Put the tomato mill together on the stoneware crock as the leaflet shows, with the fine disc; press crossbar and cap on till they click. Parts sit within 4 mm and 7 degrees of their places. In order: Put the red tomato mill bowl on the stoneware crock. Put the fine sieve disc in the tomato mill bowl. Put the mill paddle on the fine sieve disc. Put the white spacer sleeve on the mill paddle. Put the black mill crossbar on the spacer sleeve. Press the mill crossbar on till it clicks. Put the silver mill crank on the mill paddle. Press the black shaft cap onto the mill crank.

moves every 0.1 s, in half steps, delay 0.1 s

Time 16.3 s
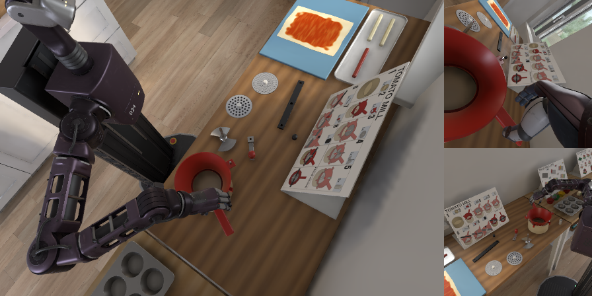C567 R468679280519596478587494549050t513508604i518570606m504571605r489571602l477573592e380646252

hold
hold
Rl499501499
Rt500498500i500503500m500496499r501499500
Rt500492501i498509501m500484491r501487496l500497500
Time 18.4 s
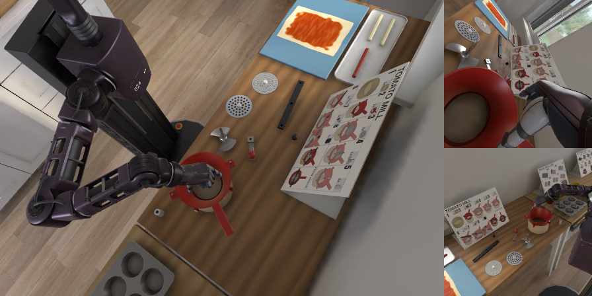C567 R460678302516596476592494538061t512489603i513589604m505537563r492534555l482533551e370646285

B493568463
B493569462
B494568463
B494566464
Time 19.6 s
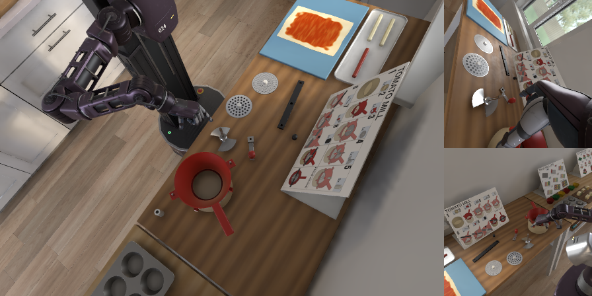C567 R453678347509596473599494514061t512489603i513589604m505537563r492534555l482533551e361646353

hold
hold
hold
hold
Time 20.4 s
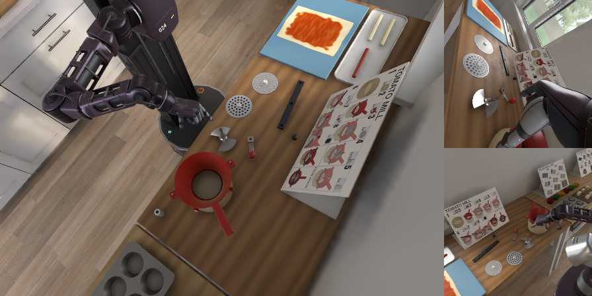C567 R453678347509596473599494514061t512489603i513589604m505537563r492534555l482533551e361646353

R528508529506508499500t500512501i499489501
R547514547510512500500t500515501i500486501
R560518560516514500500t500512500i500488500
R569522570518518500500t500513500i500488500
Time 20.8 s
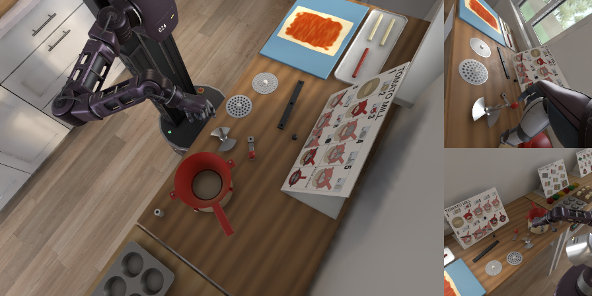C567 R462681355508598479600494506037t513505605i513573605m505537563r492534555l482533551e371650350

R572524573518520500500t500507500i500493500
R574524574517520498500t500507500i500494500m500500499l500500499
R574524577517518498500t500502500i500496500e596522496
R573524575518518500500t500502500e595504501
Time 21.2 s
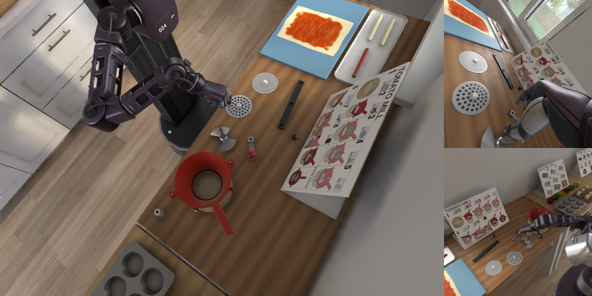C567 R475686369506599490599493492025t512513605i513565605m505537562r492534555l482533550e386656348

R573524575518520500500t500502500i500496500e599490506
R571524574518520500500t501513498i501486497m500500499r500500498l501500499e595484511
R573524575517520498500t500504499i500495499m500500501r500501500l501500500e597478518
R571524574517520498500t500499500i500504500m500500501r500500501e593486525
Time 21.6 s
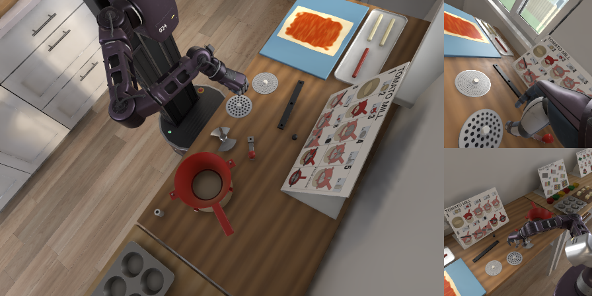C567 R492692386505600504597496476011t513521604i513554604m505537561r492534554l482533549e412654350

R571524574518520497500r500500501l500500501e590496533
R566524568517518498500e580502535
R557524560514516499500e567510535
R544528547511512499500e550520531
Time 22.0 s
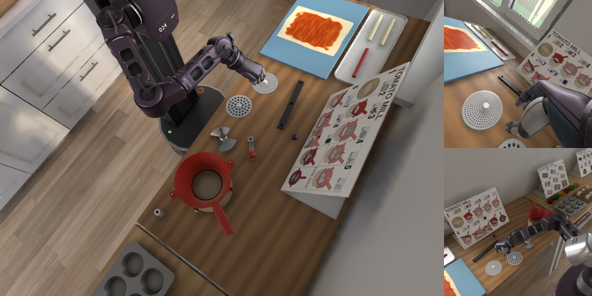C567 R504696399506599514593499465020t513517604i513562605m505537562r492534555l482533550e426653355

R532532537510508498500
R516532521506504499500
R505526509
R499516502
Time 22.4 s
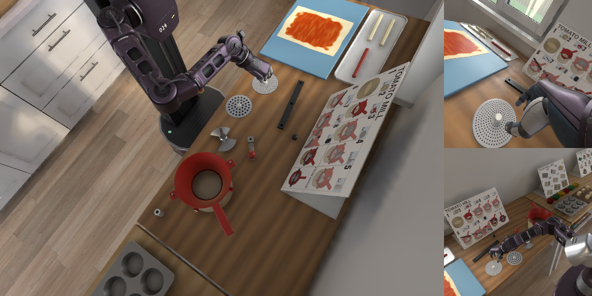C567 R510703405507598519591501460020t513516604i513562605m505537562r492534555l482533550e434658361

R499506502
hold
hold
hold
R504510508t500503500i500499500
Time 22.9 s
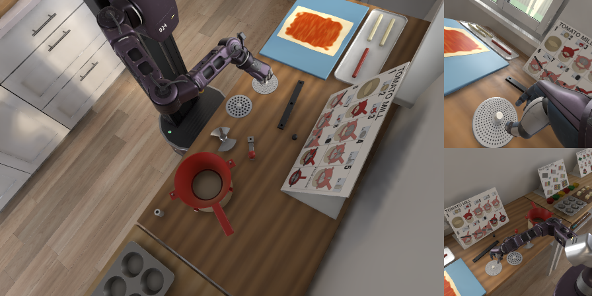C567 R510704405508598519591501460020t513516604i513562605m505537562r492534555l482533550e434659361

R508524512t500507499i500494499m500500498r500500499l500500499
R510538516500500497500t500502500i500499500m499500500r500501500l501500500
R510544516t500505499i500495499m500500499r500500499l500500499
R507542514t500497501i500502501m500500501r500500501l500500501
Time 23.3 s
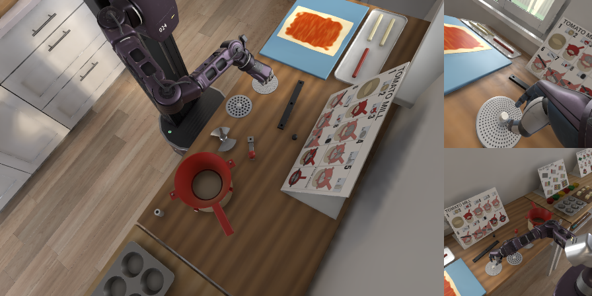C567 R512710407508598519592500460014t513521604i513559605m505537562r492534555l482533550e435662363

R504532511
R502524507e503508505
R501516506t500505500i500496500
R500508503
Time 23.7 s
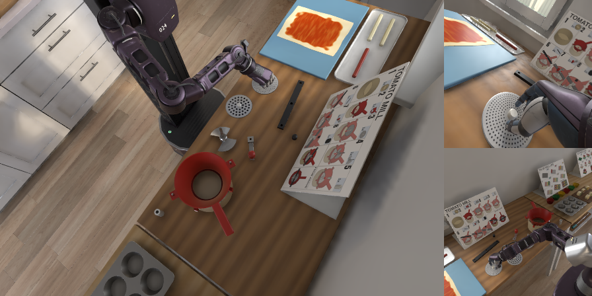C567 R513717409509598519592500460017t513519605i513561605m505536562r492534556l482533551e436667365

R499504504t500506500i500495500
Rt500505500i500496500
Ri500496500
Rt500505500i500495500
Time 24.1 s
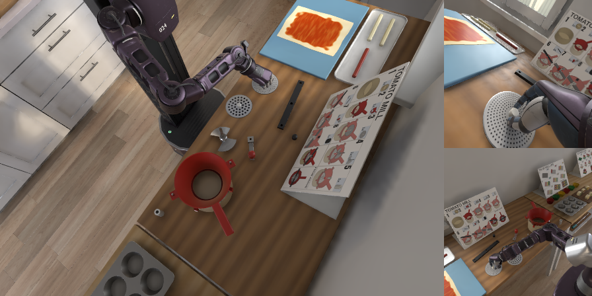C567 R513717409509598519591500460008t513525605i513555605m505536562r492534556l482533551e436667365

Rt500502500i500499500
Rt500505498i500495498r500500499l500500499
Rt501510497i501491497m500500498r500500497l500500498
Rt501513496i502488496m500500497l501500498
Rt501512496r500500497l501500498
Rt501512496m500500497l501500498
Rt500508498i501492498r500500498
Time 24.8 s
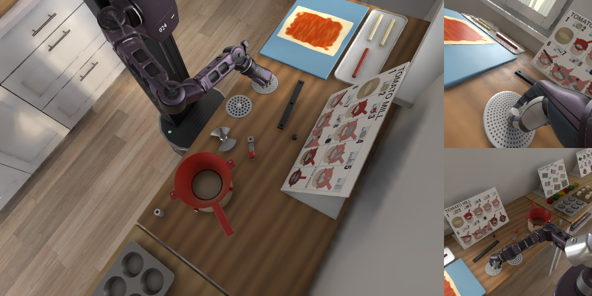C567 R513717409509598519591500460005t513527604i513553605m505537559r492534553l482533548e436667365

Rt500505499i500495499m500500497r500500498l500500498
Rr500500498l500500498
Rm500500498r500501498
Rl500501499
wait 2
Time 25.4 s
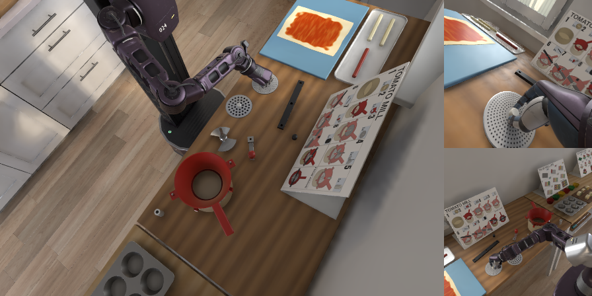C567 R513717409509598519592499460005t513527605i513553605m505537556r492535549l482534545e436667365

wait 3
R499502502
hold
Rt500506498i501494498m500500501
R499502502t500507498i501492498m500501500
Rt500508497i501491497m500500499r500501499l500500499
Rt500510497i501490497m500500498l500501499
R497492497500502500500t500511497i502488497m500500498r500501498l500501499
R495476493i502488496l500501499
R486456476500504500500t501510497i502490497m500501499
R474440453500508500500t501507498i501494498
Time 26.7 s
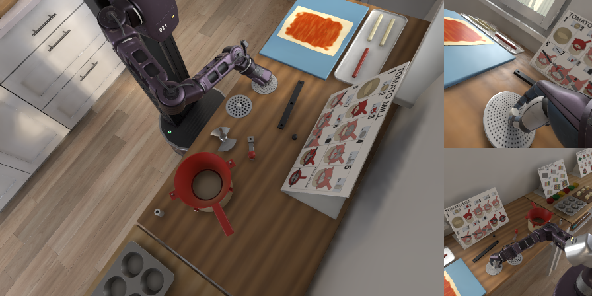C567 R512715408509598519591500459005t512527604i513552605m506537554r492536547l482535543e434665363

R464432434500510500500t501508498i501493498
R457432426500510500500t501509497i501491497e440454456
R456432422499510502500t501510497i501490497e438448459
R458430422499512502500t502512497i502489497
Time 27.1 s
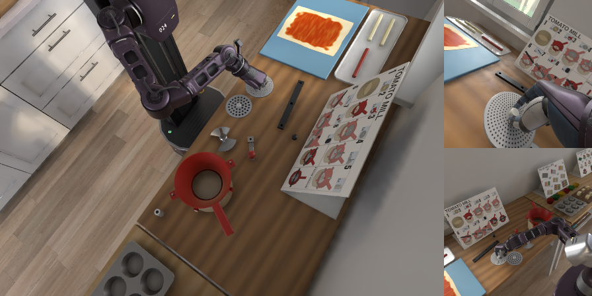C567 R505703395510598519588500453006t512527604i513553605m506538553r492536547l482535543e426658356

R458432422500512500500t502512496
R457434420500512500500i502488496
R454438418499512502500
R454442418499512502500
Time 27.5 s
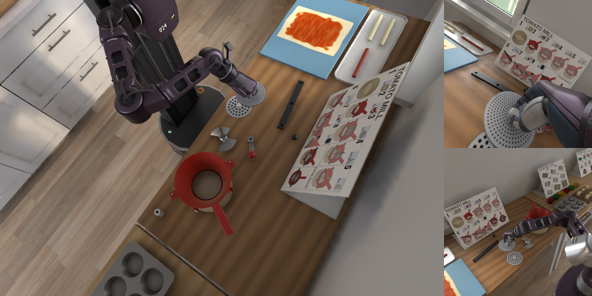C567 R497689378512598518584499446005t512528604i513553605m506538553r492536547l482535543e412650350

R452448414500512500500e431468487
R452454411500512500500
R451460408500514500500
R450468407499514502500
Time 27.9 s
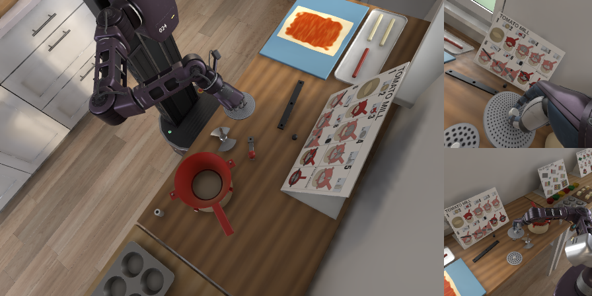C567 R485677357513598516578500438005t512527604i513553605m506538553r492536547l482535543e394643347

R448478406499514502500
R447486404497514500500
R446494401498514499500
R448502403500514500500
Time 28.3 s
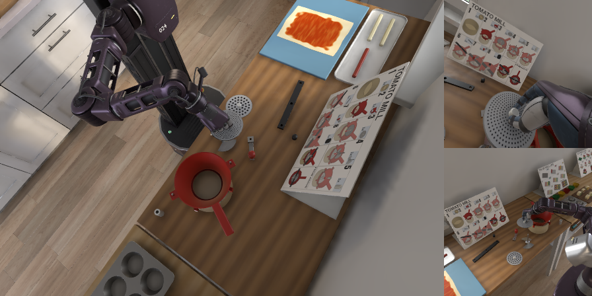C567 R475673336515598514572499430005t512527604i513553605m506538553r492536547l482535543e383643347

R448506403500514500500e465498508
R447510404499514502500e471498504
R448516406497514500500e478502505
R450528410498514499500
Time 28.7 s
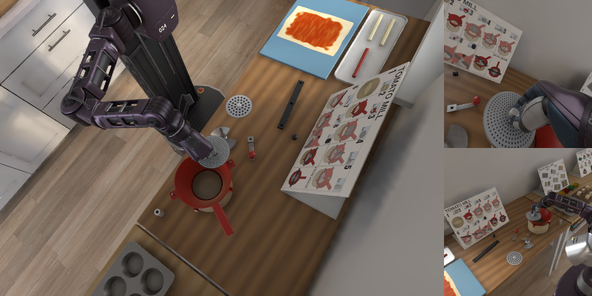C567 R465675318516598514565500424005t512527604i513553605m506538553r492536547l482535543e378643348

R460544429500512500500
R476560460
R491560485497504500500
R498544499497502500500
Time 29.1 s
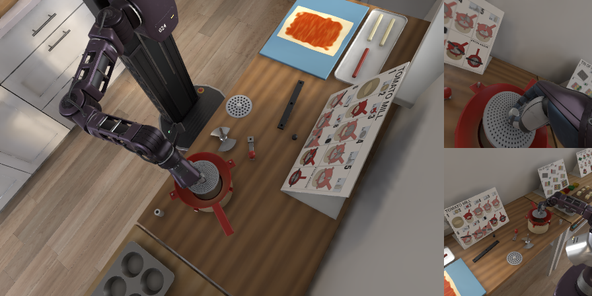C567 R457684303517598513560500420005t512527604i513553605m506538553r492536547l482535543e376645348

R500526503
hold
hold
R500498503
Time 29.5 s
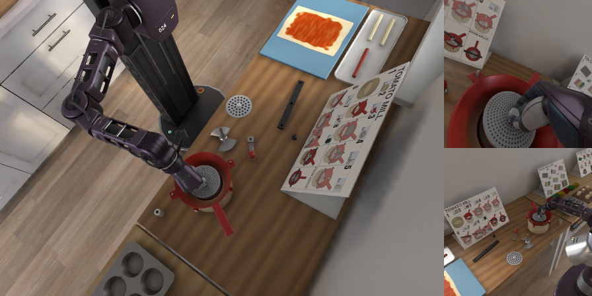C567 R457691302517598512559500419005t512527604i513553605m506538553r492536547l482535543e376647348

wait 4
R500496503
hold
hold
hold
R502512504
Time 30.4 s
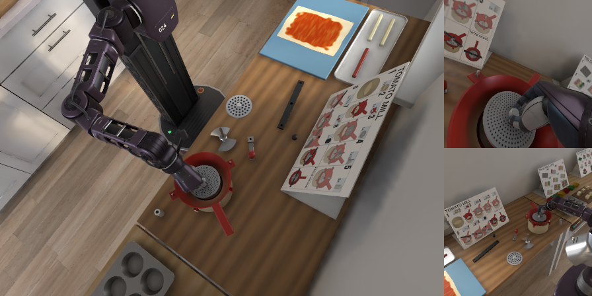C567 R457690302517598512559499419005t512527604i513553605m506538553r492536547l482535543e376647348

R503528505
R502540504497500500500
R499544504
R499536504
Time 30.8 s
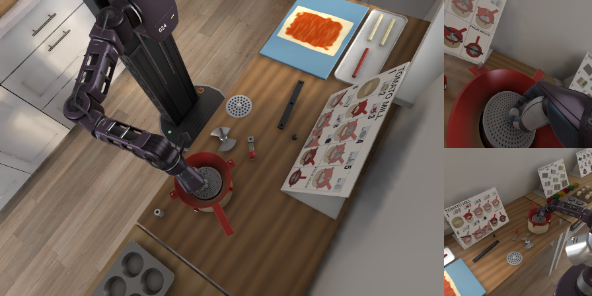C567 R457697303517598511559499419005t512527604i513553605m506538553r492536547l482535543e376649348

R500526503
R500518503
R500516503t502509498i501491498
Rt500503499i500497499
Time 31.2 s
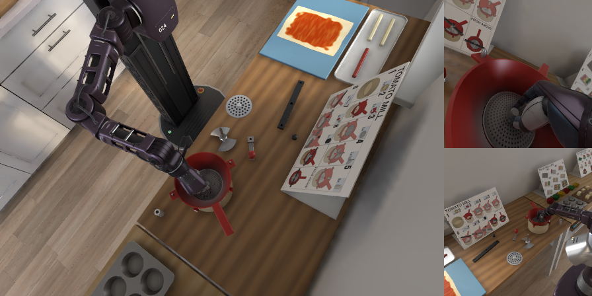C567 R457702303517598511559499419005t512527604i513553605m506538553r492536547l482535543e376651348

Rt500499500i500501500
Rt500497500i500503500
Rt500495500i500504500
Rt500496500
Ri500501500
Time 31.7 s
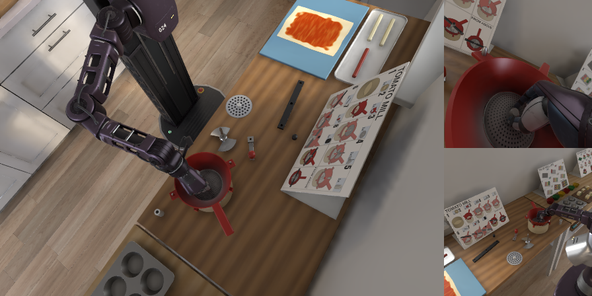C567 R457703303517598510559499419009t513525604i513556605m506538553r492536547l482535543e377651348

Rt499497500
R500500503
Rt499496501
Rt500497501
Rt500497501
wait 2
R497484500t500487500i500508500m500499504r500499503l500500501
R494462501t500485500m500499506l501498503
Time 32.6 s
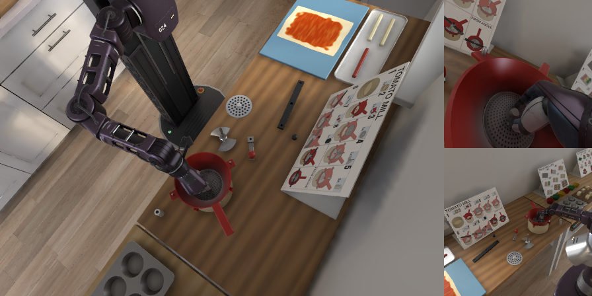C567 R457703303517598510559499419012t512523604i513557605m506538553r492536547l482535543e377651348

R496432499t500491500m500499506r500497504l500499503
R496416499t500499500m500500505r500499505l500498504
R497414500t500503500i500501500l500499503
R499424502r500501503l501499503e500476497
